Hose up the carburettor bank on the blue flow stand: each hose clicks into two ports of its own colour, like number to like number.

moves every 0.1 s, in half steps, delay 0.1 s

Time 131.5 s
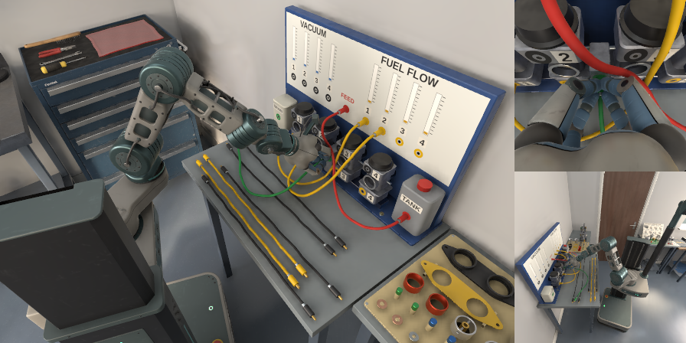C543 R534676446563567539498553415006t500491659i512500659m500516657r483500657e441586420

R497492497t500485499i512500498m500507501r493500501
R489482494i512500499m500507501r493500501
R479468487t500494500i510500500r496500501
R467444479496494502500i507500500m500502500r499500500
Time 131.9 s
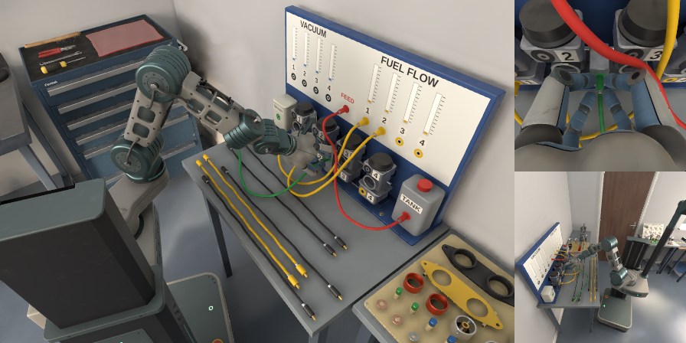C543 R533674445564566540498553415026t500477658i522500657m500523658r477500658e439585419

R455422476493488505500
R439412485486478508500
R427418503481470510500
R416442531479466511500i499500500
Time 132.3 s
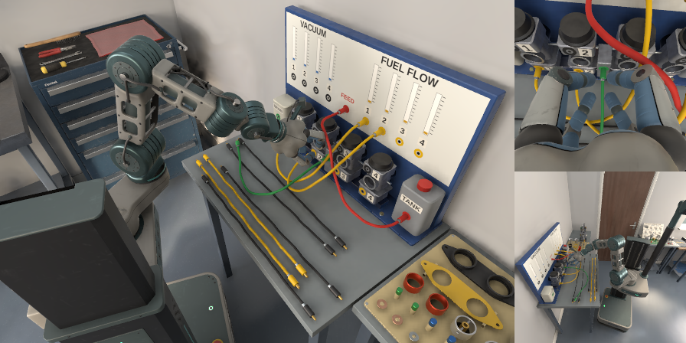C543 R522658441557571542506547412028t500477658i528500657m500524658r476500658e427578420

R406470555477466512500i497500500
R400488573478466514500i496500500
R401496579479466513500
R402500576481468512500
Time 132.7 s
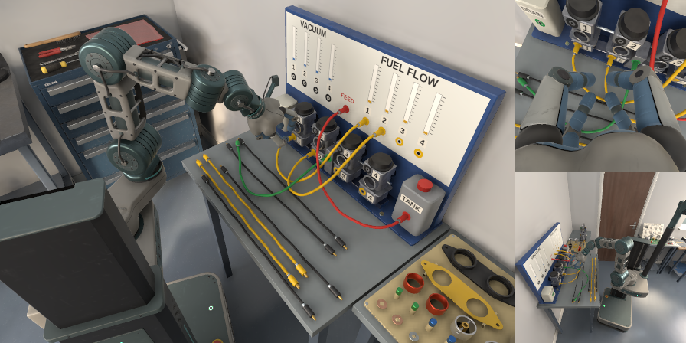C543 R502652452541581541525534409028t500477658i525500657m500524658r476500658e411575425

R403500578483466511500
R405498577484466513500
R406500577486466513500
R406502575488466514500
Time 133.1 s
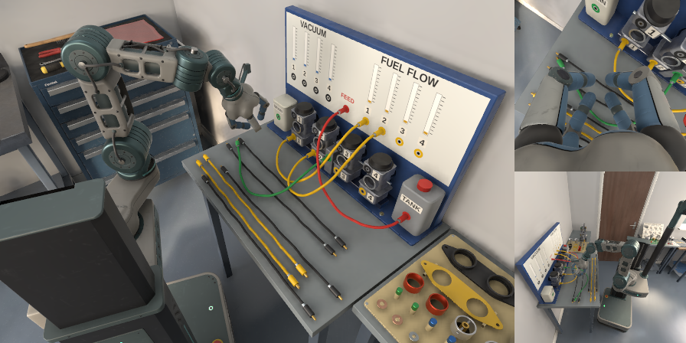C543 R480652468525589539544525414028t500477658i524500657m500524658r476500658e399575429

R406508575493464514500
R414532565501460513500
R426560551511460511500t500497500i502500500m500502500r498500500
R454588524522464506500
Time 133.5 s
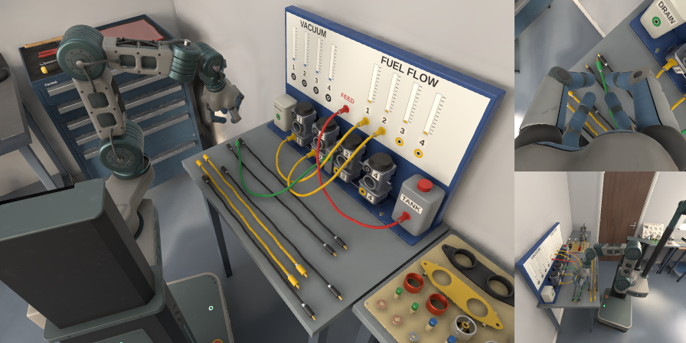C543 R459659483504591541566529431029t500476658i524500657m500524658r476500657e396575431

R481602502529472503500t500498500r498500500
R500590489529482501500
R503566488522490500500
R501534491511496500500
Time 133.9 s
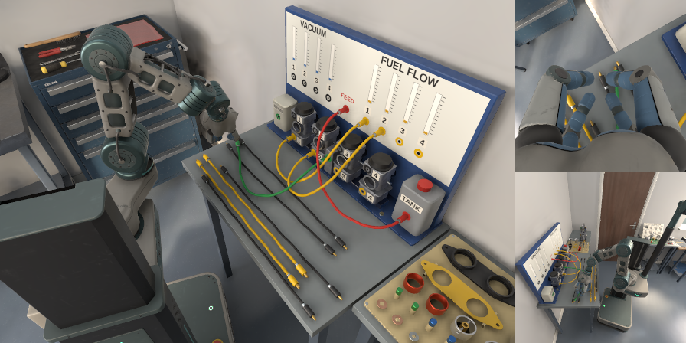C543 R456675483495583556575540447033t500474658i526500657m500526658r474500658e408576431

R500512496
R500502500500500500500
hold
R500500504
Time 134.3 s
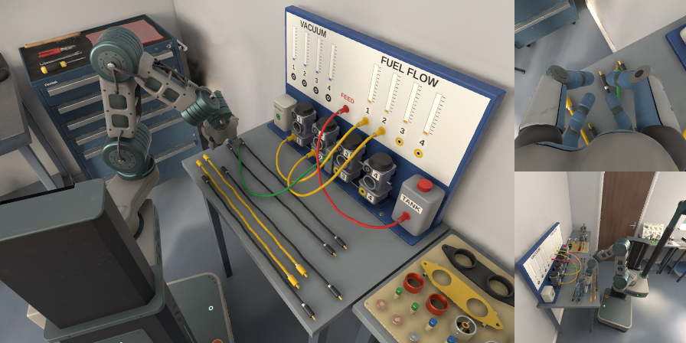C543 R456678483495581558576541449033t500474658i526500657m500526658r474500658e414577430

R500506526
R498512551
R498520562
R497526555
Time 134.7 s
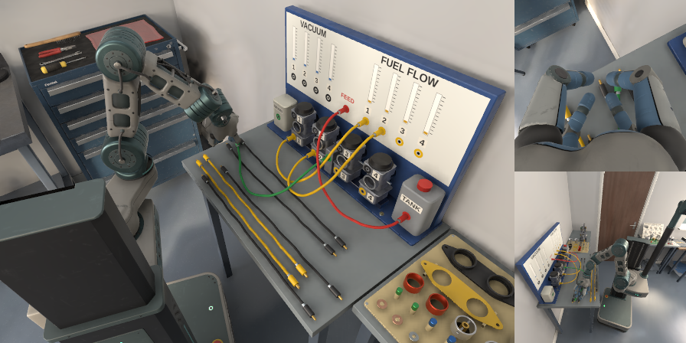C543 R456680490495581558576541449033t500474658i526500657m500526658r474500658e415578432

R498534536
R498540516
R499538503
R495534493
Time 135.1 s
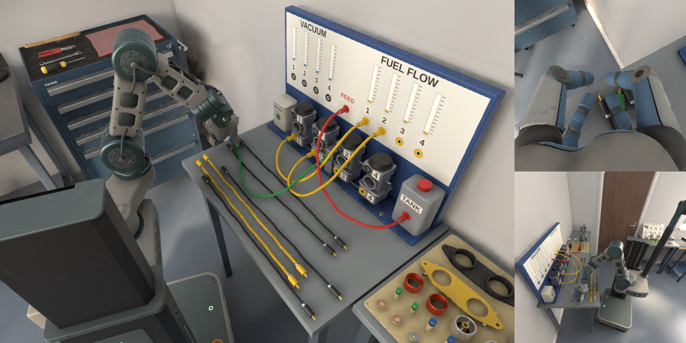C543 R455688497495581558575542449033t500474658i526500657m500526658r474500658e420580437

R487520484
R478508479
R475500476
R477496477e470496491
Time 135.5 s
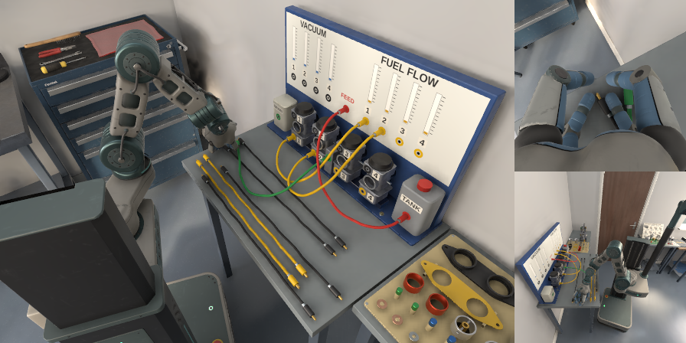C543 R452691493495581558576541449033t500474658i526500657m500526658r474500658e422581436

R488482488e465496495
R503468497500500500500t500501500i499500500m500498500r501500500e472496496
R525470498506500499500t500506498i492500497m500491497r508500497
R539482494512498502500t500501500i499500500m500498500r501500500
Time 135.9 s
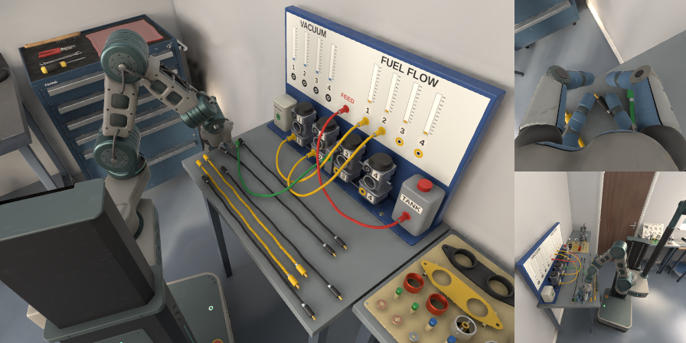C543 R451687491495581559576542449031t500475657i525500657m500525658r475500657e416580435

R547496489516496502500t500507497i490500496m500490496r511500496
R552502489518496501500t500499501i502500501m500503501r498500501
R547506489518498501500
R542506491513498501500
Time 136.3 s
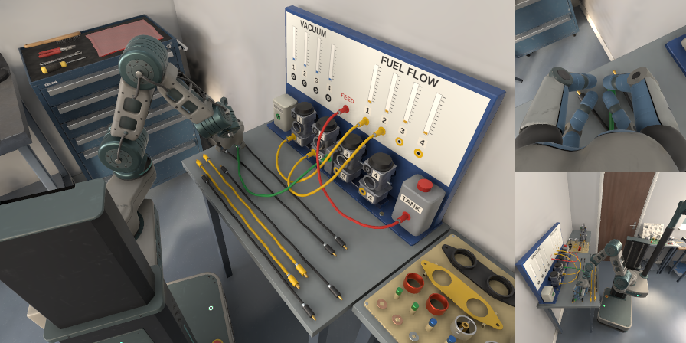C543 R461686489493573568576548456022t500479656i520500656m500520656r480500656e426583431

R525502494509500501500
Ri501500501
hold
hold
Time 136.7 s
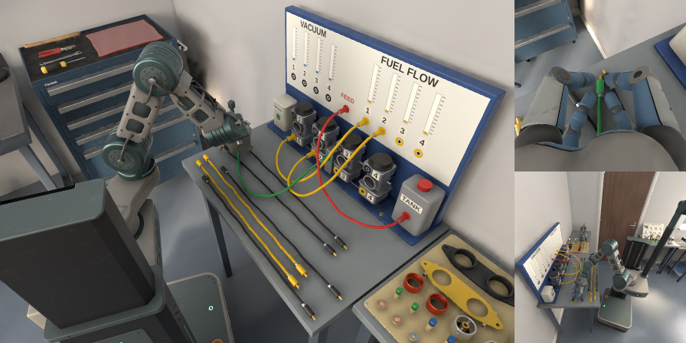C543 R465686488492570571576551459028t500477657i524500657m500523657r477500657e434586428

hold
hold
hold
R498514501500504500500
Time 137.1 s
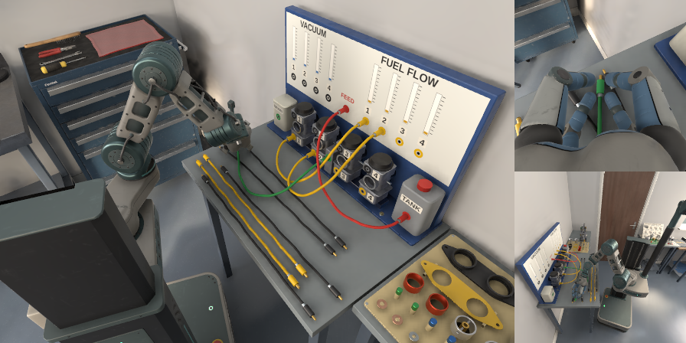C543 R465686488492570571576551459028t500477657i524500658m500523657r477500657e434586428

R498528501500508500500
R498534501
R499530498500504500500
R499518498
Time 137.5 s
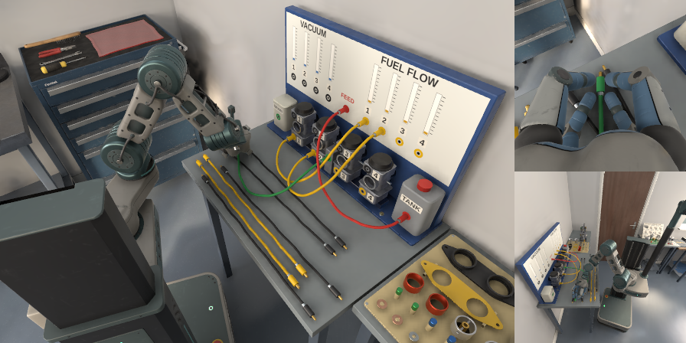C543 R465692488495569572574551456028t500477657i524500658m500523657r477500657e436588428

hold
Rt500505500i495500500m500498502r501500502
Rm500499502r501500502
R501506502t500505500i495500500m500499502r501500502
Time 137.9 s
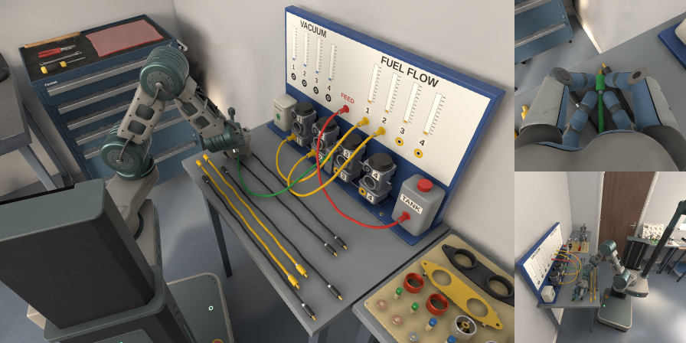C543 R465693488496569572574551456020t500479658i522500658m500518656r482500656e437589428

Rt500505500i495500500m500497501r502500501
Rt500505500i495500500m500497501r503500501
Rt500505500i495500500m500501501r503500501
Rt500505500i494500500m500502500r499500500
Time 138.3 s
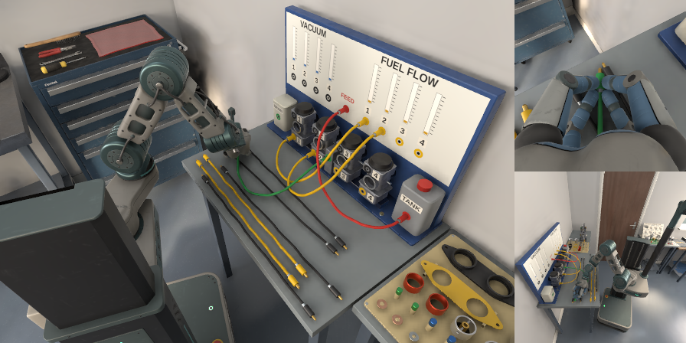C543 R465693488496569572574551456012t500485658i516500658m500516658r484500657e438589428

Rt500505500i494500500
Rt500505500i494500500
Rt500506500i494500500
Rt500507499i493500499
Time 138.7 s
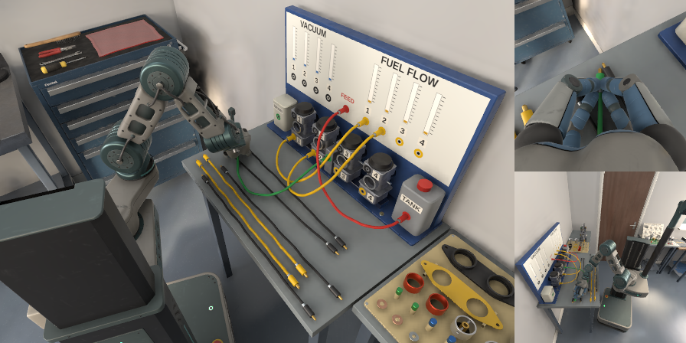C543 R465693488495569572574551456008t500490659i512500659m500517657r484500657e438589428

Rt500502499i491500498r498500501
Rt500509495i487500493m500493497r507500497
Rt500510495i487500493
hold
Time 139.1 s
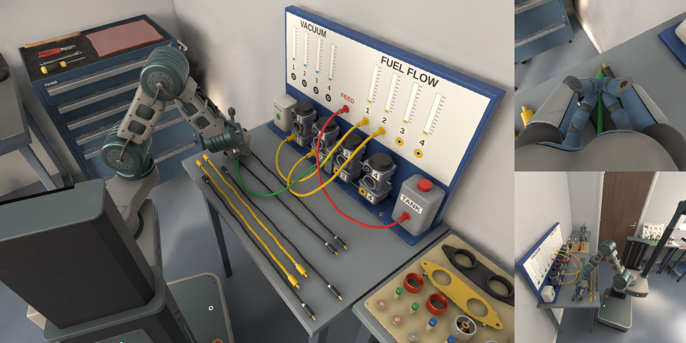C543 R465693488495569572574551456007t500490659i510500660m500516657r484500657e438589428

hold
hold
hold
hold
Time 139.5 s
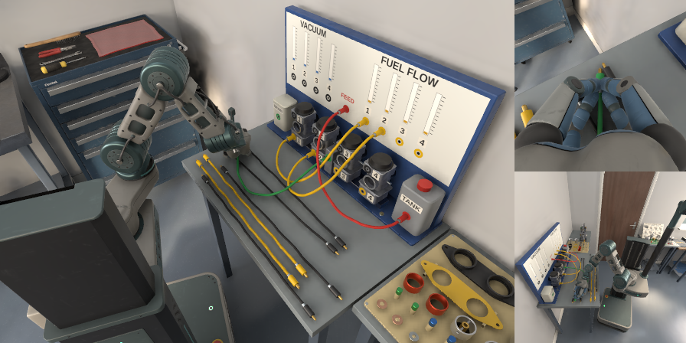C543 R465693488495569572574551456006t500491659i510500660m500516657r484500656e438589428

hold
hold
hold
hold
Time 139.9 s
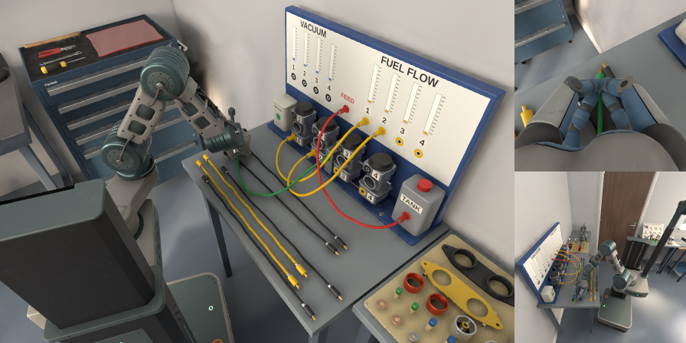C543 R465693488495569572574551456006t500491659i510500660m500516657r484500656e438589428

hold
R498478501
R500450500
R500422500
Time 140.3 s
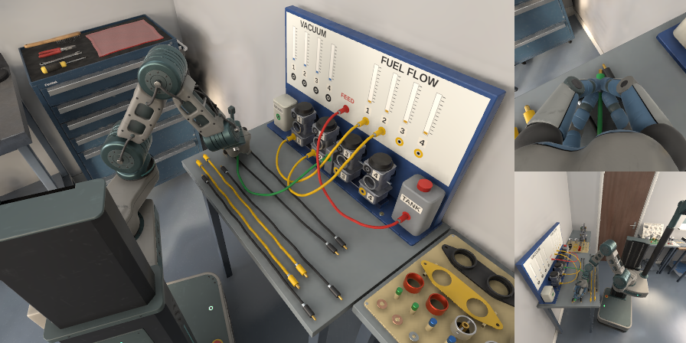C543 R465690488495570572574551455006t500491659i510500660m500516657r484500657e436588428

R500410496
R499404483498506501500
R500402470496512502500
R501402461494520501500
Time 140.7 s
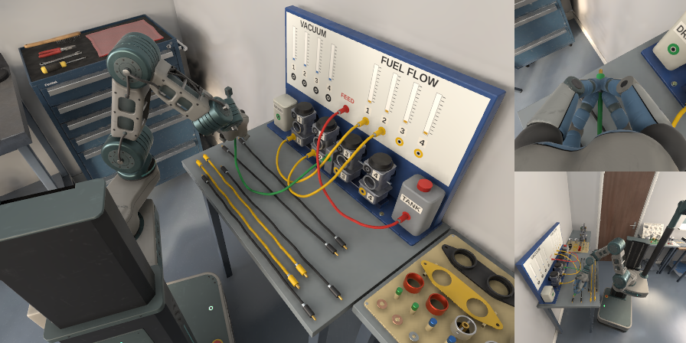C543 R465668485499571571572550451006t500491659i510500660m500516657r484500657e418578427

R503410462492530501500
R503430481492542501500
R505454507494550501500
R507478527497556497500
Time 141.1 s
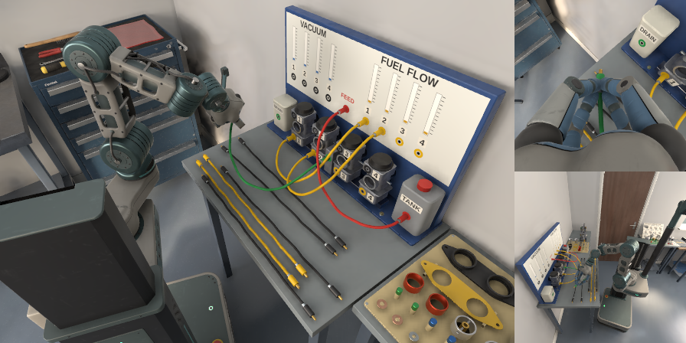C543 R467653480518575564554547430006t500491659i510500660m500516657r484500657e396575430

R509494537498558496500
R512504543504558494500
R518516547507556491500
R529540548509552490500
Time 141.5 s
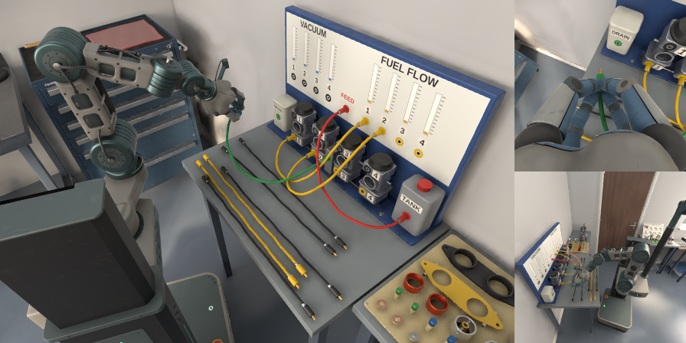C543 R469653488541573554527547416006t500491659i510500660m500516657r484500657e384575430

R543562551511544489500
R553578547509532490500
R554584540506522493500
R552580535504516494500
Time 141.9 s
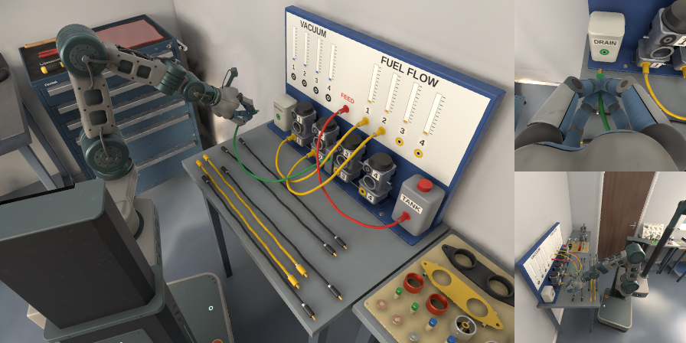C543 R479666498560567545506552415006t500491659i510500660m500516657r484500657e391576437

R547572530504512494500
R542552528
R538530523501502497500
R525514513
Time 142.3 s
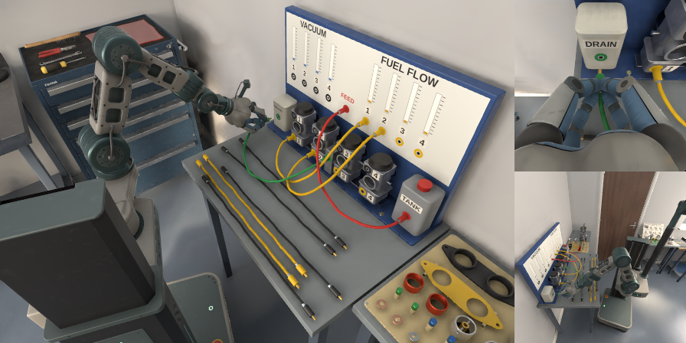C543 R490679505564564542501554416006t500491659i510500660m500516657r484500657e408583450

R509506505
R498502501500500500500
hold
hold
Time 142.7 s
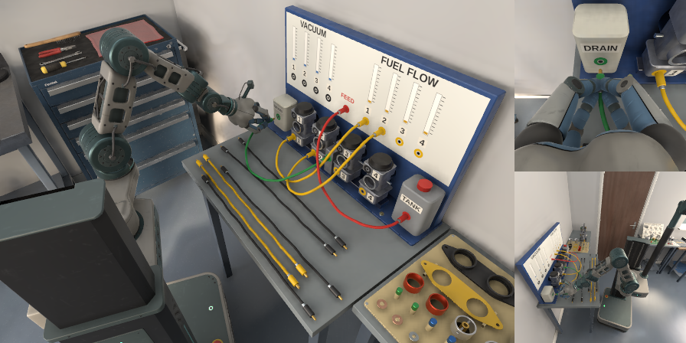C543 R490679505565564542501554416006t500491659i510500660m500516657r484500657e409584451

R513500505
R525500513
R530500515
R525500513
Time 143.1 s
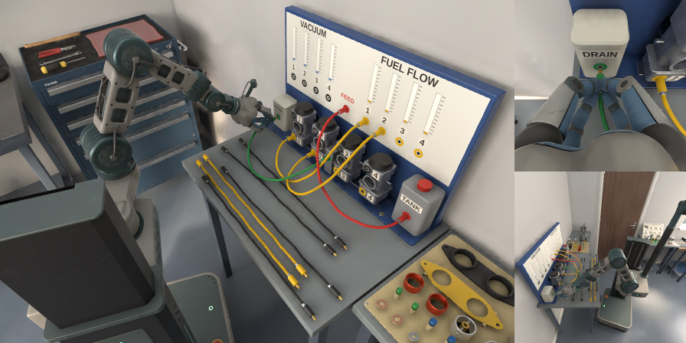C543 R494679507565564542501554416006t500491659i510500660m500516657r484500657e411585451

R514498507
hold
hold
R505500502500500500500
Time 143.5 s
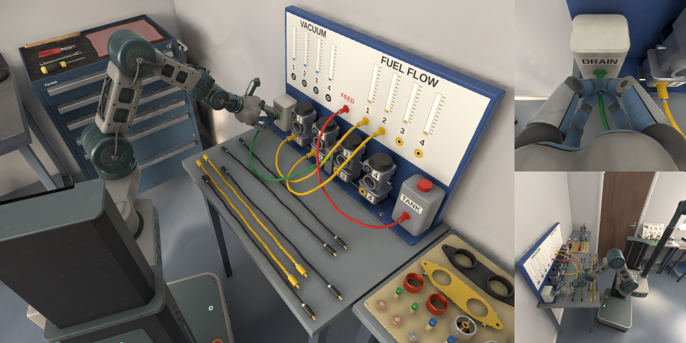C543 R496679508564564542501554416006t500491659i510500660m500516657r484500657e413586452

hold
hold
R513498505
R522498510
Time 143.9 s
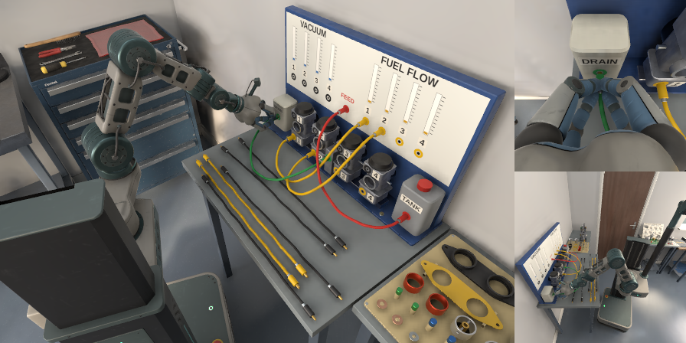C543 R496679508564565542500554416006t500491659i510500660m500516657r484500657e413586452

R528498514
R530498514
R527496512
R521496508
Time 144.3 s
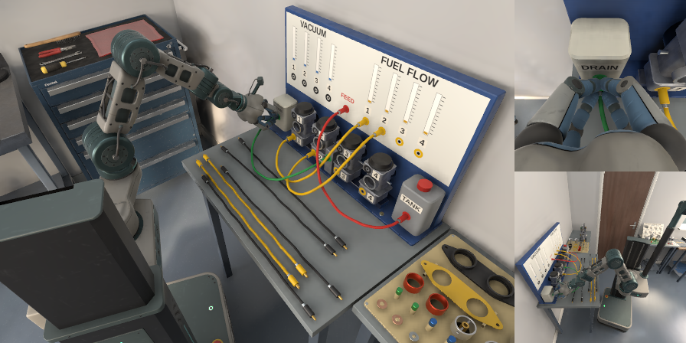C543 R498680510563566541500553415006t500491659i510500660m500517656r483500656e415587453

hold
hold
R508498503t500506496i490500494m500494498r507500498
R497500499t500498498i499500496m500499499r502500499
R497498497t500489498i509500497m500505500r496500500
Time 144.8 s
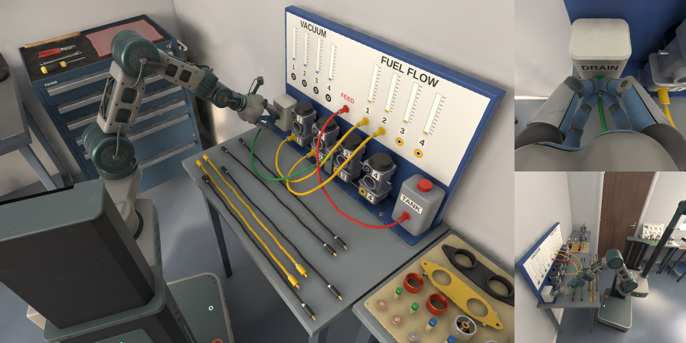C543 R498679510563565542500554416007t500491659i511500659m500517657r483500657e415587453

R497492497t500486499i513500499m500507501r494500501
R490480491i511500500r494500501
R479466485500498500500
R464442481494492502500r499500500
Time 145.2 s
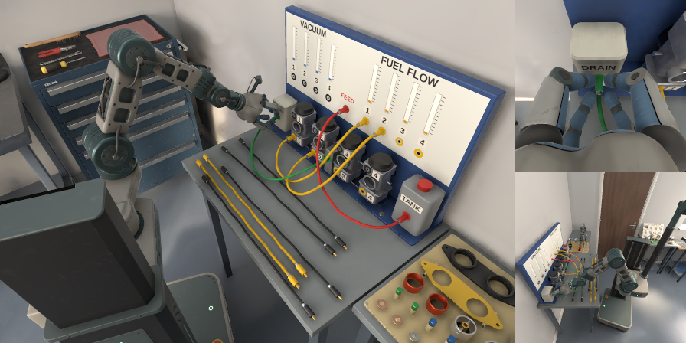C543 R497677508564564542501554416026t500477657i522500658m500523657r477500658e412585452

R457418475489484505500
R452406468482472510500
R454408463475460513500
R460430456471452512500
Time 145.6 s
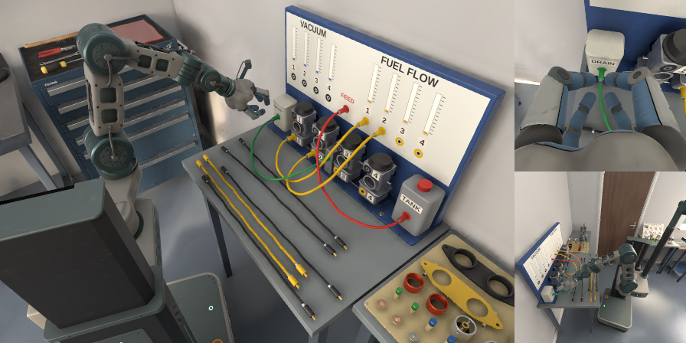C543 R487660502555571544512546412028t500476657i524500658m500524658r476500658e400578442

R462458455469448513500
R463480453471446512500
R464492452473444514500
R466498451477442512500
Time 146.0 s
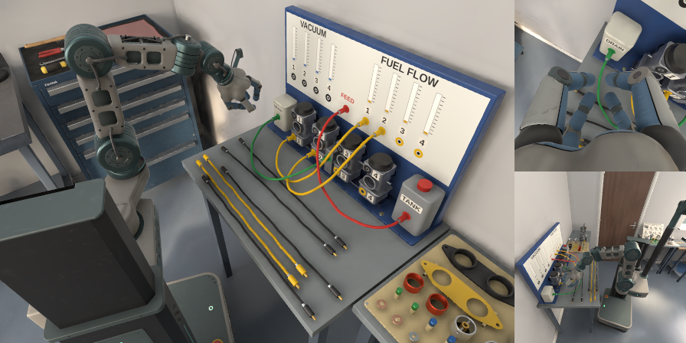C543 R478652493533584544542529414028t500476657i524500658m500524658r476500658e396575434

R469500452479442513500
R469500452484440513500
R467502453488440514500
R469510452495440515500
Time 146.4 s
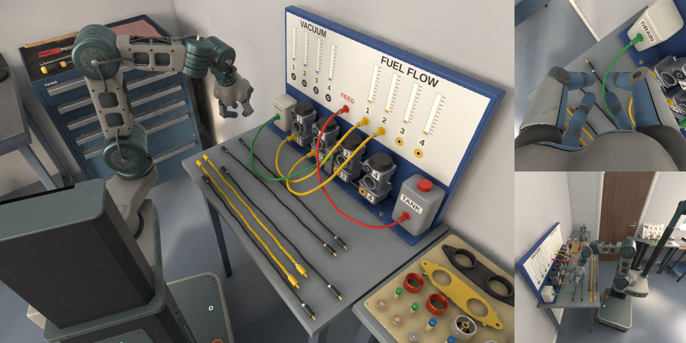C543 R471652483508591540573523435028t500476657i524500658m500524658r476500658e402575431

R470522456502440519500
R479548461513442521500
R488574471524448520500
R493596479535458520500
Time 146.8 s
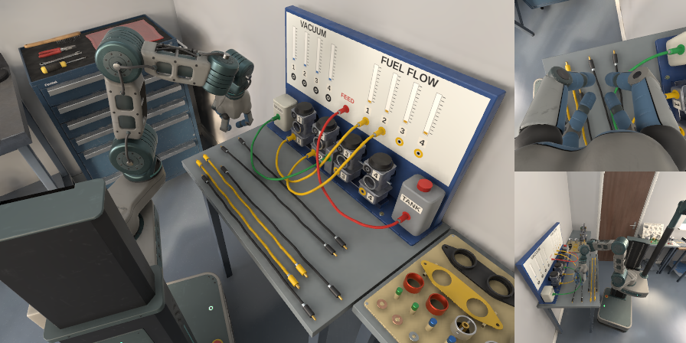C543 R465659474480589542589534471028t500476657i524500658m500524658r476500658e417576428

R499606487539468520500
R503594492533478516500
R503568497524486511500
R499536498513494505500
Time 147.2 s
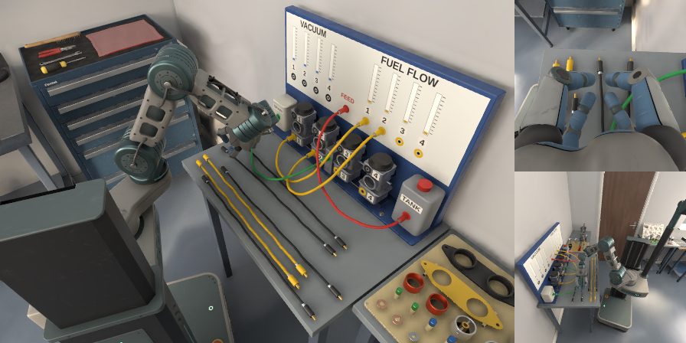C543 R464678472458572555587550501028t500476657i524500658m500524658r476500658e444586423

R500512500504498500500
R500500500
hold
R499500503
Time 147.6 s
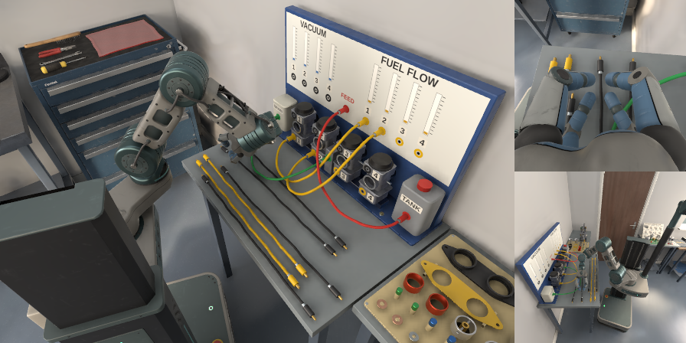C543 R464681472456569557586551505028t500476657i524500658m500524658r476500658e450589421

R489500515
R475504534500498500500
R465514550
R462524553500496500500
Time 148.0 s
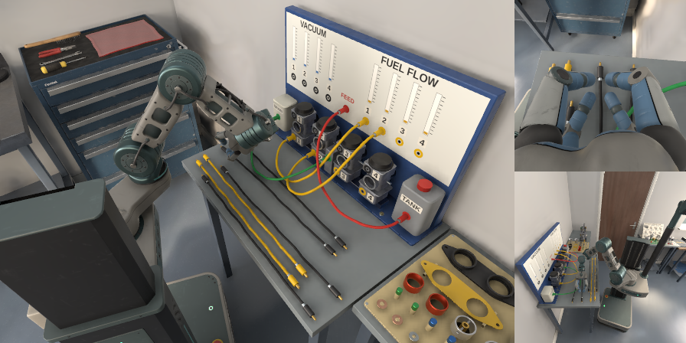C543 R461682477456569557586551505028t500476657i524500658m500524658r476500658e448589424

R474536537e496516528
R489544515e509524516
R499540503
R502530499
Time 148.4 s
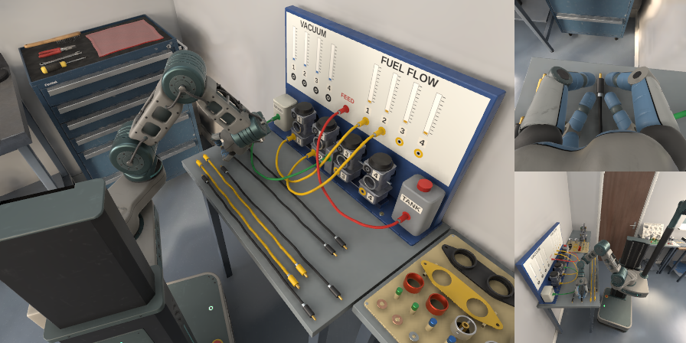C543 R456690483455569556586551507028t500476657i524500658m500524658r476500658e448592429

R499516498
hold
R500506500t500505500i494500499m500498501r502500501
hold
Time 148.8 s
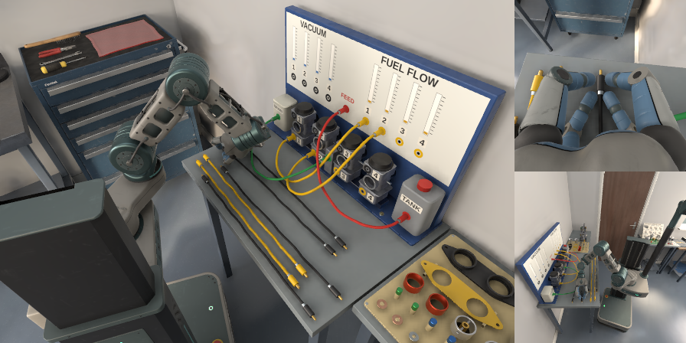C543 R456692483455569556586551507024t500477657i524500658m500520656r480500656e450594429

Rt500505500m500498502r502500502
Rt500505500i496500500m500498501r502500501
Rt500505500i496500500m500498501r502500501
Rt500505500i496500501m500497501r503500501
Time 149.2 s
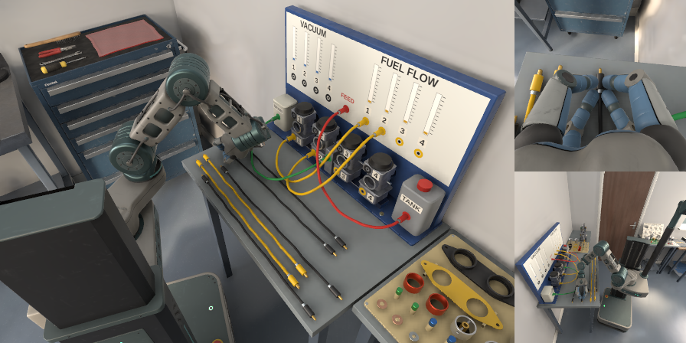C543 R456693482455569556586551507014t500483658i517500657m500516657r484500657e450594429

Rt500505500i496500501m500496501r504500501
Rt500505500i495500500m500501500r499500500
Rt500505500i494500500
Rt500506499i494500499r499500499
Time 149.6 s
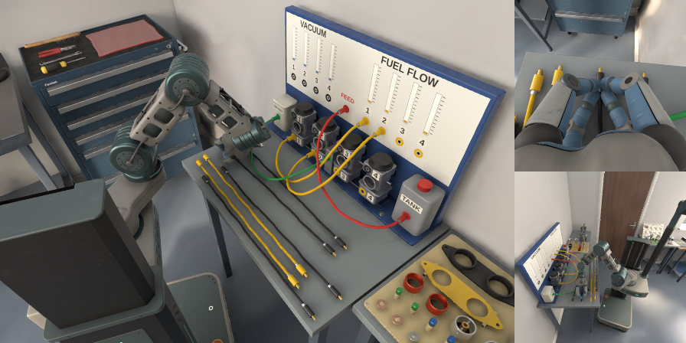C543 R456693482455569556586551507007t500489658i513500658m500515658r485500658e450594429

Rt500506499i493500499m500501500
Rt500507499i492500499
Rt500502499i491500499
Rt500504498i492500497
